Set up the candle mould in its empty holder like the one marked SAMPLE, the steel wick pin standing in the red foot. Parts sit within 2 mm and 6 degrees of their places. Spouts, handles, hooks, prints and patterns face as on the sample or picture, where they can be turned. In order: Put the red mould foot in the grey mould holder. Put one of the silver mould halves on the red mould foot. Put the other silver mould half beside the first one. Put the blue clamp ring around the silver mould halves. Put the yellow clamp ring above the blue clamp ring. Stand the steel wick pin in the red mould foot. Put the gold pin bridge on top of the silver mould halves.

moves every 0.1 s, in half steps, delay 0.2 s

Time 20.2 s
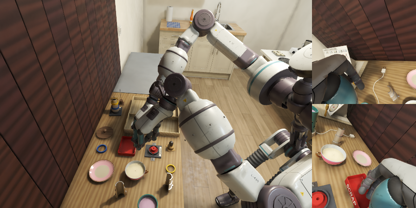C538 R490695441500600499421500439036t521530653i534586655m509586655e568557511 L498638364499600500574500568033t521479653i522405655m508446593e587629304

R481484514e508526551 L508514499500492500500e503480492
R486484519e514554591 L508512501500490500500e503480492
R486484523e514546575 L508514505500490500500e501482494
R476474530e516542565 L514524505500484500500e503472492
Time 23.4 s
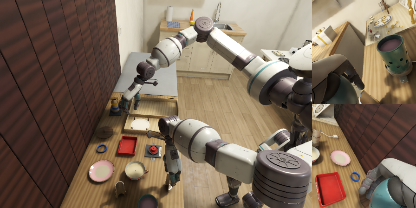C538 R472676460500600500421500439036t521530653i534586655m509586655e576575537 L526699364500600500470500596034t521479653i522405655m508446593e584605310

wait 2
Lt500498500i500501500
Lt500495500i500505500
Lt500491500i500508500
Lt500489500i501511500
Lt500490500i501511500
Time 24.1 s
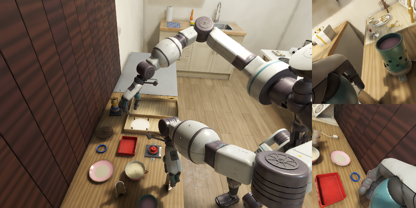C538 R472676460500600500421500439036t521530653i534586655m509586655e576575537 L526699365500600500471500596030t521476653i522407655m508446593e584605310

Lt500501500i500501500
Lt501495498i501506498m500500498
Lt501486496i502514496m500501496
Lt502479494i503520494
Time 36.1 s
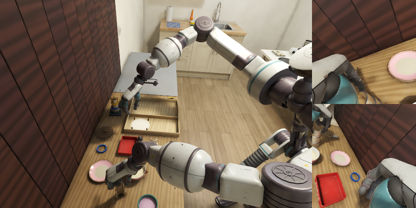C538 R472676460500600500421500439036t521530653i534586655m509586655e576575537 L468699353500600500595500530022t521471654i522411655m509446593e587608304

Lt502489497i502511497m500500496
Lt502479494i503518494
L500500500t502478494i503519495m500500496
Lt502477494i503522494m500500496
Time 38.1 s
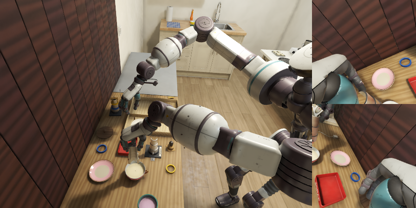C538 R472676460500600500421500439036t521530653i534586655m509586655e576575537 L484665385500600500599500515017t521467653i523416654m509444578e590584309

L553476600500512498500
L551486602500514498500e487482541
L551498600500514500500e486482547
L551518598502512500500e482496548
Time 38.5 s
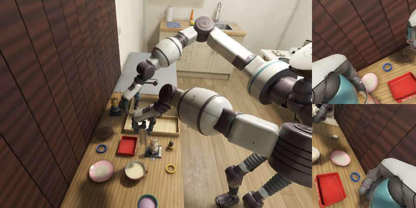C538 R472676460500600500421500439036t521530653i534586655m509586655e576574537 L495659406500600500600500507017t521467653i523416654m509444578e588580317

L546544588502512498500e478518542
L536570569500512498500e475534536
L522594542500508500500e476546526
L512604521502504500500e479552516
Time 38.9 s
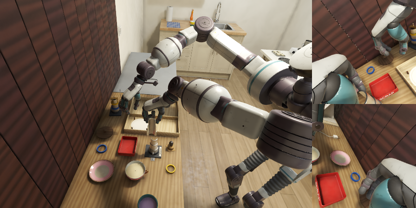C538 R472675460500600500421500439036t521530653i534586655m509586655e576574537 L505665425500600500600500497017t521467653i523416654m509444578e583582326

L502598504502502500500e484554503
L499572490e490544497
L500538476e500522482
L500512474
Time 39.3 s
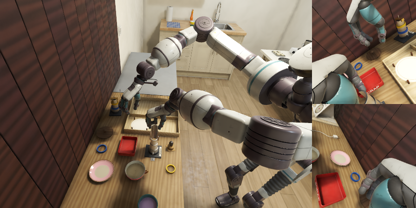C538 R472676460500600500421500439036t521530653i534586655m509586655e576575537 L507685429501600500600499494017t521467653i523416654m509444578e580592328

hold
hold
hold
hold
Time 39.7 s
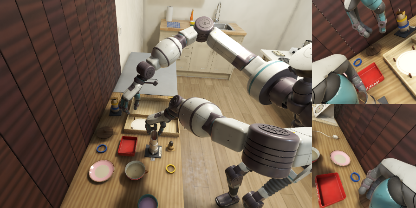C538 R472675459500600500421500439036t521530653i534586655m509586655e576575537 L507688425500600500600500494017t521467653i523416654m509444578e580593325

hold
L500500496
L499502494
L499506492500498500500
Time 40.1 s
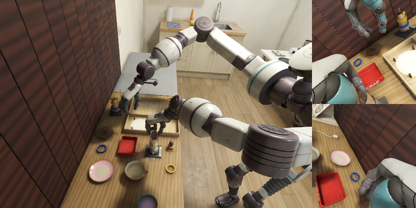C538 R472676460500600500421500439036t521530653i534586655m509586655e576575537 L507688425500600500600500494017t521467653i523416654m509444578e580593325

L499508492
L499510492500498500500
L499508492500498500500
L499508494500498500500
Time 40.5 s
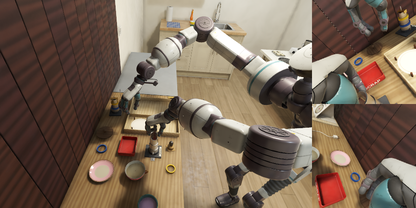C538 R472676460500600500421500439036t521530653i534586655m509586655e576575537 L507690424500600500600500495017t521467653i523416654m509444578e580594324

L500508498
L500510500
L500510500
L500510498
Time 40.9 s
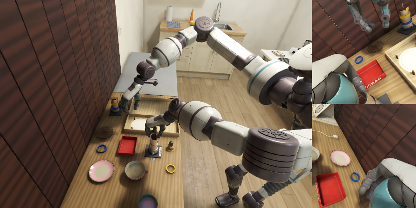C538 R472675460500600500421500439036t521530653i534586655m509586655e576575537 L507692423500600500600500496017t521467653i523416654m509444578e580596324

L500512498
L500512498e500506498
L502512498504500500500e500504498
L502510498
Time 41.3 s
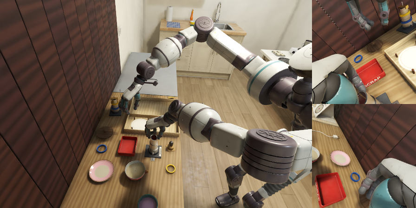C538 R472676460500600500421500439036t521530653i534586655m509586655e576575537 L506694422500600500600500496017t521467653i523416654m509444578e580598324

L502512498502500502500
R498496498 L498498500500500500500
hold
hold
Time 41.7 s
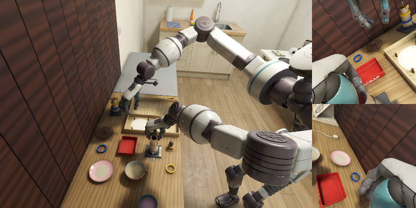C538 R472675459500600500421500439036t521530653i534586655m509586655e576575537 L507695422500600502600501496017t521467653i523416654m509444578e580598323

hold
L502500500
hold
hold
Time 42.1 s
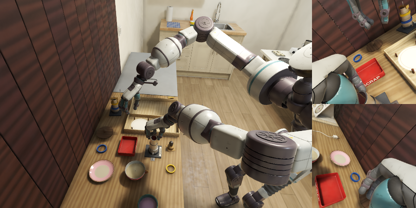C538 R471675459500600500421500439036t521530653i534586655m509586655e576575537 L506695422501600502600500497017t521467653i523416654m509444578e580598323

hold
Lt503477494
hold
L498502502
L498502502498500500500
L498502502
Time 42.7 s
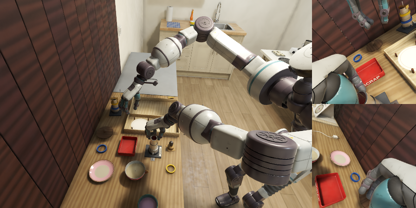C538 R472675459500600500421500439036t521530653i534586655m509586655e576575537 L507695422500600502600500497017t521467653i523416654m509444578e580598323

L498504500
L500504500
L502504500
L504504500
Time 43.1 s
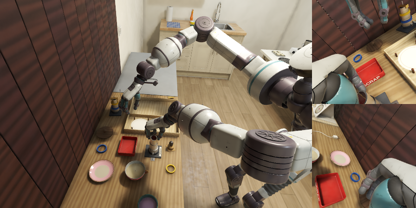C538 R472675459500600500421500439036t521530653i534586655m509586655e576575537 L506695422500600501600500496017t521467653i523416654m509444578e580598324

hold
L500504500
L498504500
L500504498502500502500
L500506498504500502500
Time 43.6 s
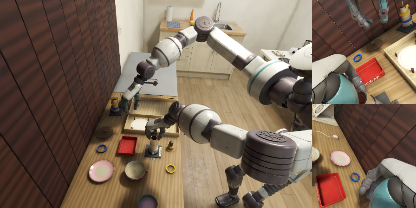C538 R472675459500600500421500439036t521530653i534586655m509586655e576575537 L507695422500600501600500497017t521467653i523416654m509444578e580598324

L500510498
L500514500
hold
L498500500
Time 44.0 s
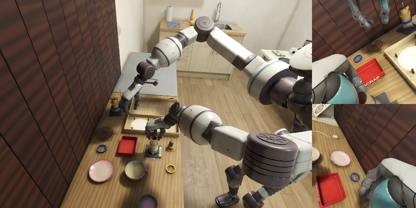C538 R472675459500600500421500439036t521530653i534586655m509586655e576575537 L507695422499600503600501496017t521467653i523416654m509444578e580599322

hold
hold
hold
hold
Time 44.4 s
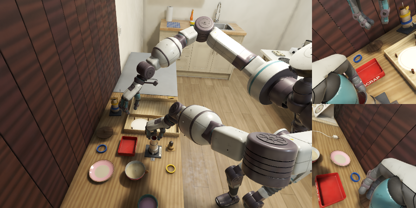C538 R472675459500600500421500439036t521530653i534586655m509586655e576575537 L507695422499600503600501496017t521467653i523416654m509444578e580599322

hold
L500502500t503484496i502515496
Lt501495499i501505499
Lt500501500i500499500
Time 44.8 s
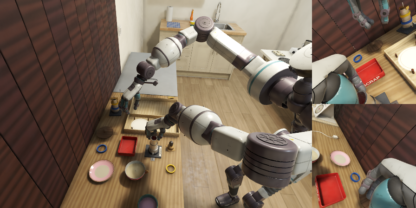C538 R472675459500600500421500439036t521530653i534586655m509586655e576575537 L507695422499600503600501497017t522467653i523416654m509444578e580599322

hold
Lt500501500i500499500
hold
Lt500503500i500497500
Lt500507500i499494500m500501505
Lt500507500i499494500m500502509
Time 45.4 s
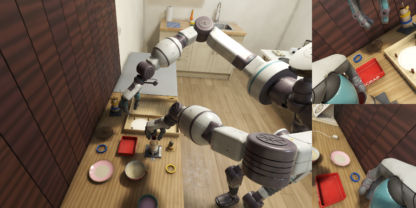C538 R472675459500600500421500439036t521530653i534586655m509586655e576575537 L507696422499600503600501497021t522470653i523413655m509444578e580599322

Lt500504500i499497500m500501510
Lm500500508
Li500501500m500499506
Lm500500504
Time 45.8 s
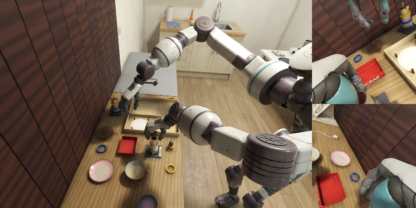C538 R472675459500600500421500439036t521530653i534586655m509586655e576575537 L507696422499600503600501497029t521476653i522408655m509446589e580599322

Lt500499500
hold
hold
R483510485500502500500t500499500i500501500m500502500 L500480498496500498500
R463522469t500495500i500505500m500505500 L503458492494500499500
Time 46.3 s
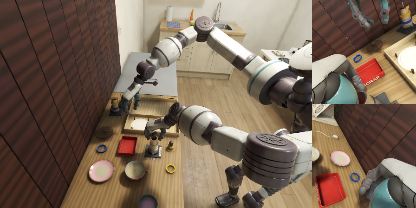C538 R472675459500600500421500439036t521530653i534586655m509586655e576575537 L507696422499600503600501497028t521475653i522409655m509446592e580599322

R446534450500502500500t500492500i500508500m500508500 L509448465e518460474
R435542439500504500500t500489500i500510500m500510500 L518456434e533460441
R426544432t500489500i500511500m500511500 L525460414e543464422
R424546430500504502500t500489500i500511500m500511500 L530466405e549468417
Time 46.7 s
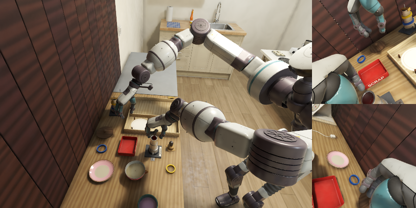C538 R461682451500600500419500441051t521522653i534594655m510594655e566577526 L509686416500600500600500497028t521475653i522409655m509446592e584591317

R424548432500506502500t500491500i500508500m499508500 L530468405
R424550434 L530470405
R424554436500504502500 L530476405e559480421
R426554436500504502500m500501500 L530478403e562480426
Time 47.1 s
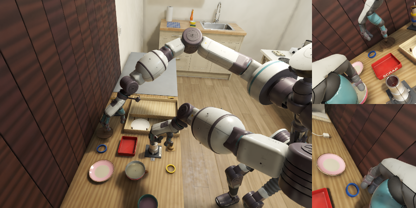C538 R446692437501600500418501443073t521511653i534605655m509605655e552588507 L515679396499600500600501496028t521475653i522409655m509446592e595587299

R433550442500504504500 L530478403e566486426
R444550451500504504500e470576434 L532486403e568492428
R459538465e481572462 L527486413
R474530482500502502500e490562483 L524492428
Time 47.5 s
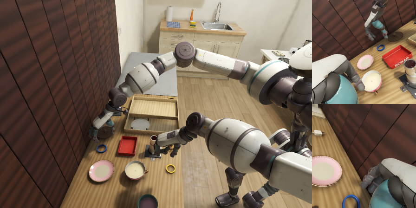C538 R432703424501600500416501445075t521510653i534605655m509605655e544603491 L522675375500600500600500497028t521475653i522409655m509446592e609583283

R488516495e496540498 L518502448
Re500514504 L511504465
R498500502 L505506484
L501502494
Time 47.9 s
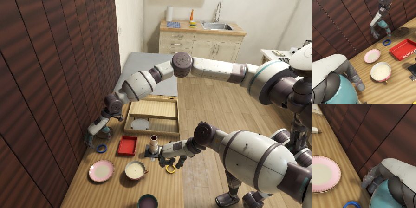C538 R429707422500600501416501446075t521510653i534605655m509606655e543612489 L525675363500600500600500496028t521475653i522409655m509446592e618584274

hold
hold
R500518504
R503536506
R503546506
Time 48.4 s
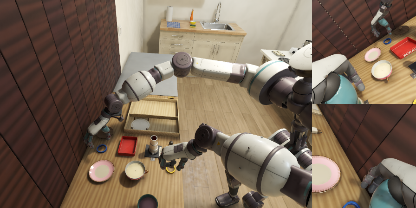C538 R428707422500600500416500446075t521510653i534605655m509606655e543613489 L526675363500600500600500496028t521475653i522409655m509446592e618584274

R500542504
R500540502500502500500e500532498
R500536502e502534502
R500532502e500534502
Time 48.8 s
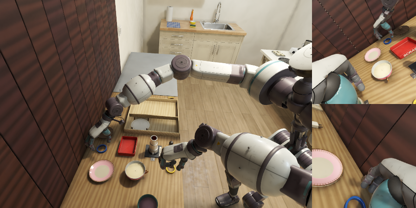C538 R429716423500600500416500446075t521510653i534605655m509606655e542619488 L526675363500600500600500496028t521475653i522409655m509446592e618584274

R500530502
R500518500
hold
Rt500501500
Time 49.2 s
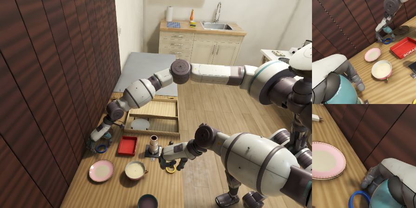C538 R429722424500600500415500447076t521509653i534605655m509605654e542624488 L526675363500600500600500497028t521475653i522409655m509446592e618584274

Rt500502500
Ri500499500m500498500
R500504498t500505500i500495500m500495500
R500502498t500509500i500492500m500491500
R500502498t500512500i500489500m500489500
Rt501512500i500489500m500489500
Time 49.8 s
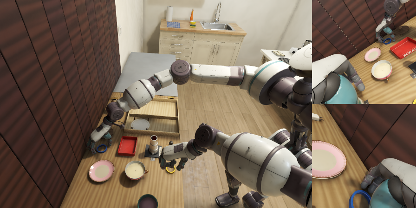C538 R429722423500600501415500447072t521510653i534603655m509603655e542624488 L526675363500600500600500497028t521475653i522409655m509446592e618584274

Rt501511500i499495500m500495500
Rt501509500i499495500m500495500
Rt501510499i499494499m500496499
Rt502522496i499487498m500489497
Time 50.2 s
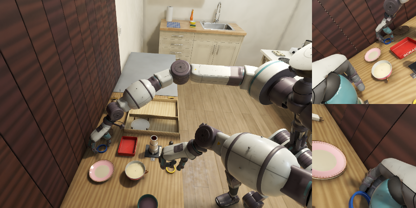C538 R429722423500600501415501447053t521519654i534593655m509592655e542624488 L526675363500600500600500496028t521475653i522409655m509446592e618584274

Rt503532492i498483496m500485495
Rt502531493m500487495
Rt502531493i498481496m499484495
Rt502529494i499482497m499485496
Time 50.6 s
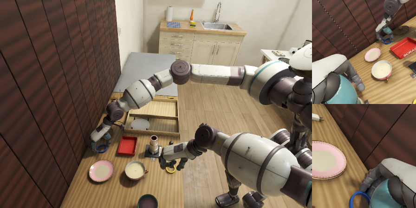C538 R429722423500600501415501447049t521521653i534592655m509590654e542624488 L526675363500600500600500497028t521475653i522409655m509446592e618584274

Rt502528495i499483497m500486497
Rt502526495i498485497m500488497
R502500500498498500500t502522496i498487497m500489497
R510480499498496500500t501520496i498488497m500490497
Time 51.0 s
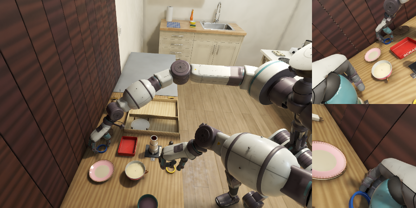C538 R429722423500600500415500447049t521521653i535591655m509590655e542624488 L526675363500600500600500497028t521475653i522409655m509446592e618584274

R524458500500494500500t501518497i499489498m500491498
R550436500500490502500m500492498
R578434501500486500500t502520497
R594434500500484498500m500491497
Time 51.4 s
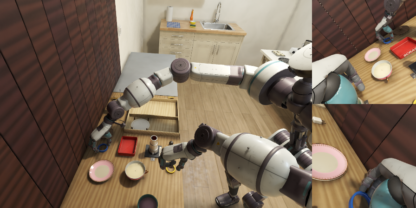C538 R432716423500600500417500444050t521519653i535590655m509590655e544616495 L525675363500600500600500496028t521475653i522409655m509446592e618584274

R598438500500484498500
R600442499500486498500e537444575
R602444499500486498500
R604444497500486498500
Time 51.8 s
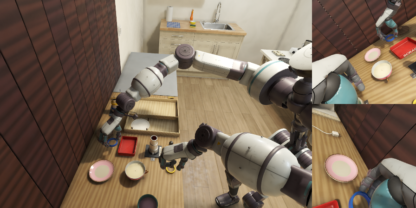C538 R451703423499600500424499435050t521520653i535590655m509589654e551602511 L526675363500600500600500496028t521475653i522409655m509446592e618584274

R608448499500484496500
R608450499502484496500
R608454501502484496500
R610460499500484498500
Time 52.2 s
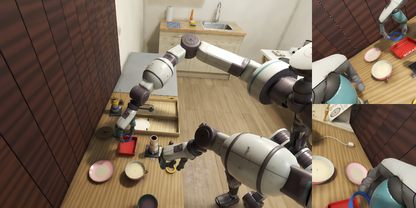C538 R473691422499600500431499428050t521519653i535590655m509589654e560592524 L526675363500600500600500496028t521475653i522409655m509446592e618584274

R610466499500484498500e543492557
R604480499500484498500e536500547
R592494500502484496500e527506536
R562512499502488496500
